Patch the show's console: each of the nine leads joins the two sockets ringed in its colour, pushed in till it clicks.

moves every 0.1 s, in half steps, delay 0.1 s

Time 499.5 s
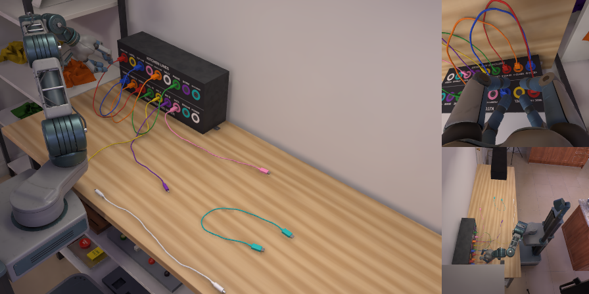C538 R399705643553577537505454589035t500472657i526500656m500526656r475500656e377651557

R499506422489532519500t500503499i495500499m500495499r505500499e497478486
R497506421489534519500t500501500i500500501m500501500r499500500e499472478
R497506421490534520500t500505498i493500497m500493497r506500497e505468473
R499508422490532520500t500501501i500500501m500500501r499500501e515470467
R500508420492532521500t500504498i493500497m500494498r506500498e527476463
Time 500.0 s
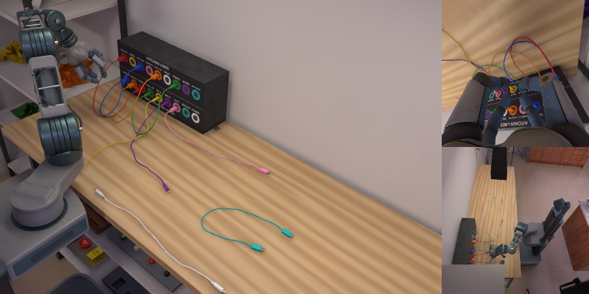C538 R398707622545588515538466586030t500475656i524500656m500524656r476500656e377644551

R500508420494534522500t500500501i501500501m500502502r499500502e539480459
R499508422496534518500t500504499i494500498m500495498r505500498e545482457
R499508425497534517500t500497501i503500501m500503501r497500501e546480455
R501510430497536512500t500503499i495500499m500495499r505500499e542484458
R500512434499538509500t500499501i504500502m500503502r497500502
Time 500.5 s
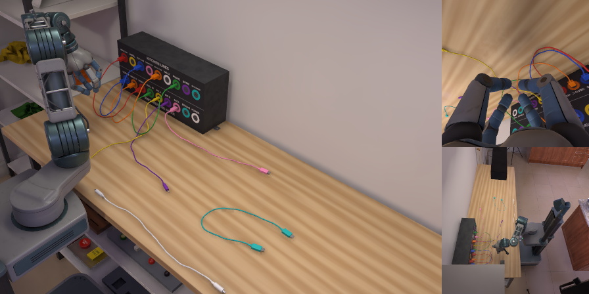C538 R396709601532595501566477571028t500476657i522500656m500522656r477500656e387638539

R501512442500538504500
R502512447499538502500
R500512453498538499500
R503514457499538497500
R503514457498538496500
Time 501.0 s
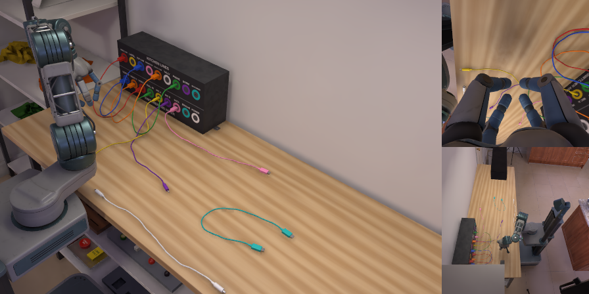C538 R396712586529595490587478544030t500476657i525500657m500524657r476500657e394636531

R502512459498538496500
R501512461497538498500
R502512459497538498500
R502512459495538497500
R502512459496538495500
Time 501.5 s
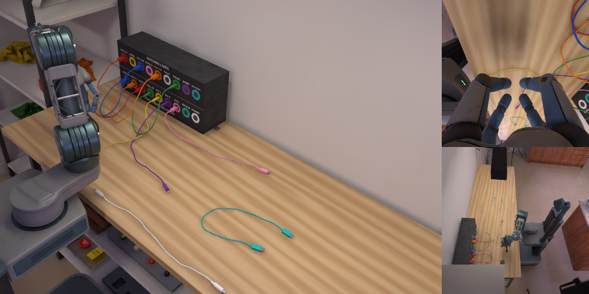C538 R396716575526594478596476512030t500476657i525500658m500524658r475500657e398635528

R502514462498538496500
R503512460497536498500
R503512460496538500500e541506478
R500512462496538500500
R502512462496538500500
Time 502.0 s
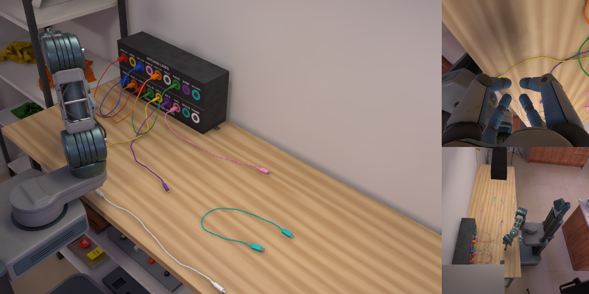C538 R396720564520592466594472479030t500476657i525500658m500524658r475500657e405636523

R501512463496538500500
R503512464496538500500
R504512463495540501500
R502512462495540501500
R501512463495538501500
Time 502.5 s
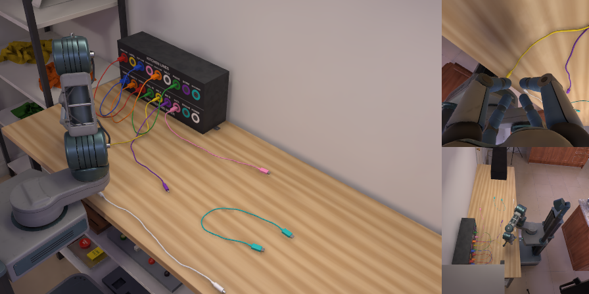C538 R396723554510590459583469453030t500476657i525500658m500524658r475500657e412635519

R501514463495538501500e502490482
R502514462495538501500e495490478
R501516463496538500500e490492475
R501518463496536500500e485494474
R500522465497530501500e483496478
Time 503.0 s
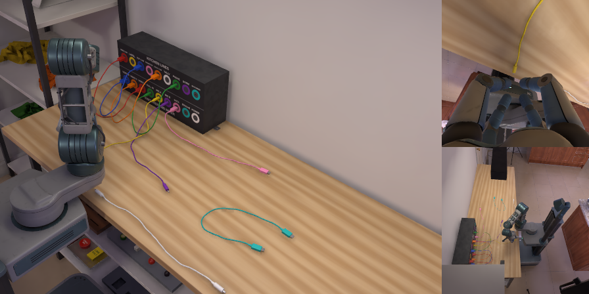C538 R396727543492588454559467427030t500476657i525500658m500524658r475500657e412633514

R497526470497524501500e489498484
R499526478497514501500e495500497
R500522488
R500514496
hold
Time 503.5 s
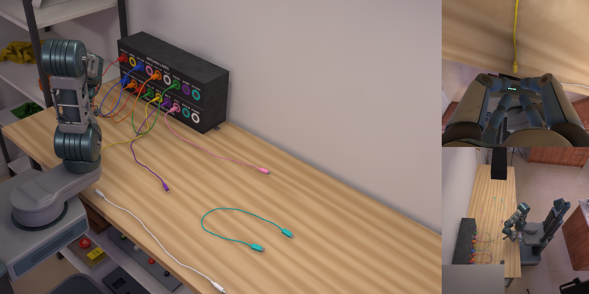C538 R395733537485587454548465419030t500476657i525500658m500524658r475500657e410632511

R500500500
hold
hold
R499512497
R499524495
R496538491
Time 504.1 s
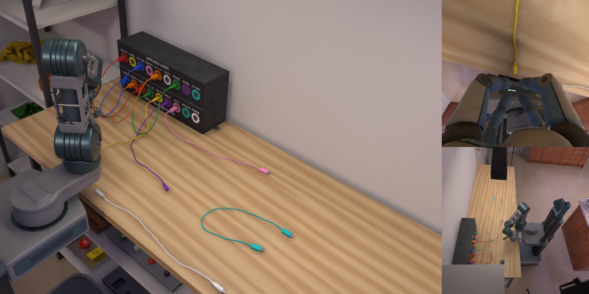C538 R395735537485587454548466419030t500476657i525500658m500524658r475500657e410632512

R496548491
R497548493
R499542497
R500530500
R500518500
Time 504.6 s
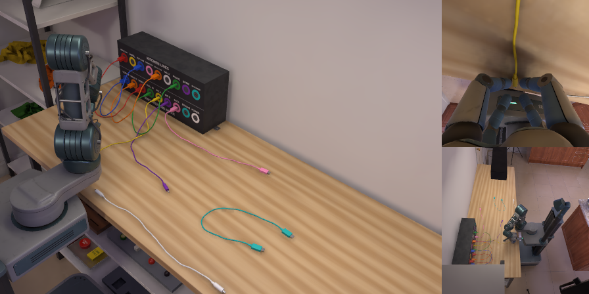C538 R394747535485587453548465420030t500476657i525500658m500524658r475500657e410633521

R500508500
hold
Rt500499500
R500502500
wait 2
R499500502i502500501
R499498502500502500500t500503501i496500501m500495500r505500500
hold
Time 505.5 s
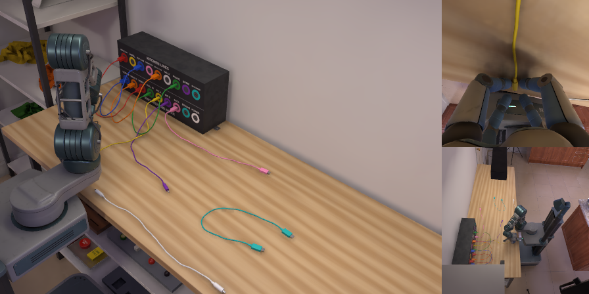C538 R394748535485587454548466419029t500476657i524500657m500524658r475500657e409634523

Rt500505500i495500500m500495500r505500500
Rt500506500i494500500m500495500r505500500
Rt500506500i494500500m500495500r505500500
Rt500505500i494500500m500495500r505500500
Rt500506500i493500500m500495500r505500500
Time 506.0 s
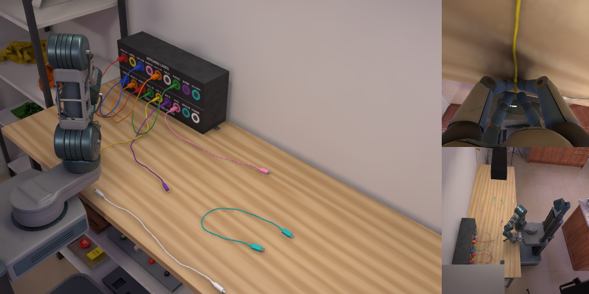C538 R394748535485587454548466419017t500482658i518500658m500518658r482500658e409634523

Rt500506499i493500499m500495500r505500500
Rt500507499i492500499m500495500r505500500
R498500499t500508499i491500498m500494500r505500500
Rt500508499m500494500r506500500
Rt500508496i488500494m500493496r508500496
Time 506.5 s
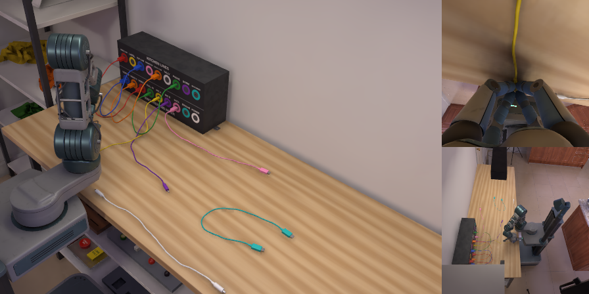C538 R394748535485587454548466419006t500487659i514500660m500512658r488500658e409634522

Rt500515491i477500487m500482489r518500489
Rt500521487i468500480m500473482r527500482
Rt500523486i466500478m500472481r528500481
hold
hold
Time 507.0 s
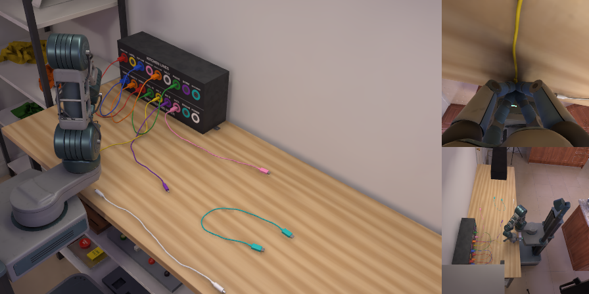C538 R394748535485587454547466419001t500488659i512500660m500509658r491500658e409634522

hold
hold
hold
hold
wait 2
R500502500
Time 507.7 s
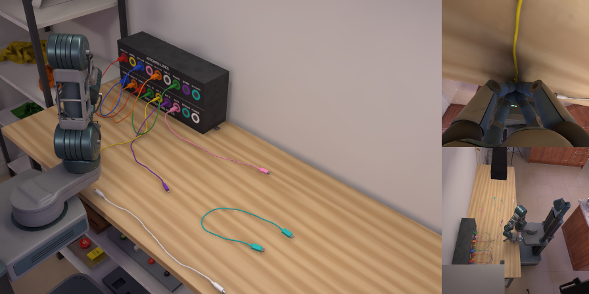C538 R394748535485587454547466419001t500488659i512500660m500509658r491500658e409634522

hold
hold
hold
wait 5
R500492500
R500482500
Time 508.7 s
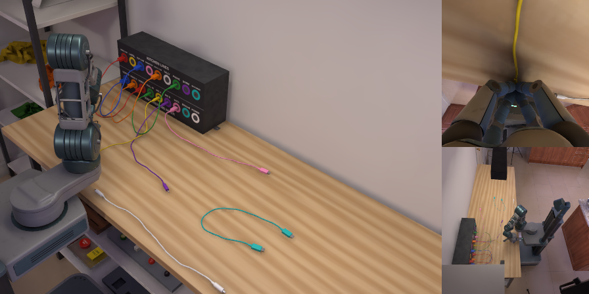C538 R394748535485587454547466419001t500488659i512500660m500508658r491500658e409634522

R500464500t500520488i470500481m500476484r524500484
R502450501500498500500t500515491i478500487m500484490r517500490
R504440509500490500500t500514493i480500489m500485492r515500492
R506436520500480500500t500516492i477500487m500483490r518500490
R510446530500470500500t500518490i474500485m500480487r521500487
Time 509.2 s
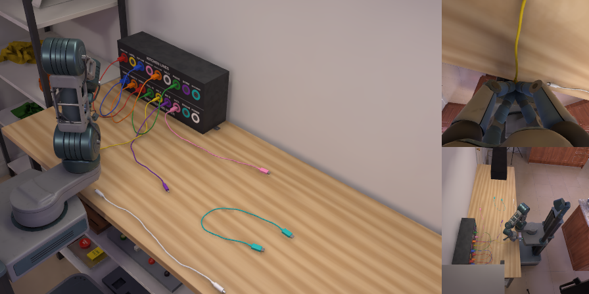C538 R395736537487588454551466421002t500488660i512500660m500509658r490500658e409632513

R511460535500464500500t500519489i472500483m500477485r523500485
R512470538498462499500t500521487i469500480m500475483r526500483
R512476538500462500500t500523486i467500478m500473481r528500481
R513478536500462500500
R513478536500462500500t500520488i470500481m500476484r524500484
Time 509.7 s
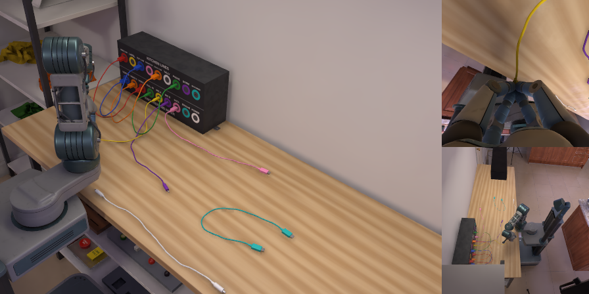C538 R398726546502588453574467442002t500488659i512500660m500508658r491500658e408633515

R512480538500462500500t500518490i473500484m500479487r521500487
R512480538503462499500t500520488i471500481m500477484r524500484
R513478536503462499500t500522487i468500479m500474482r526500482
R511478535502462501500t500523486i467500478m500473481r528500481
R510480537500460500500
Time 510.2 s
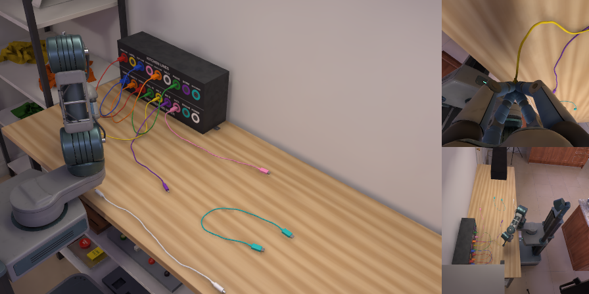C538 R402720556518589457590468470002t500488659i512500660m500508658r491500658e408634520

R508482540501460498500
R505482541501460498500
R506484544501462498500
R505484545499462497500
R501486548500460496500
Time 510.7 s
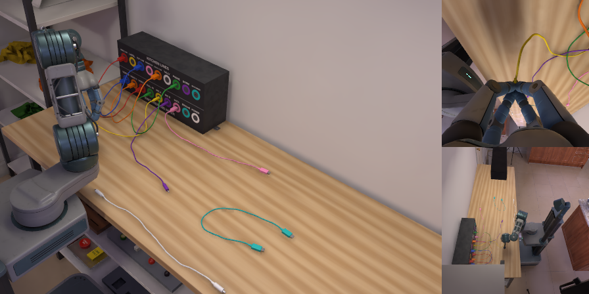C538 R405715567530589467595469502001t500488659i512500660m500508657r491500658e398636529

R496488552500460496500
R498488553499462497500e450500524
R496488556499462497500e450498521
R491488558499460497500e455500517
R493488557499460497500e463504518
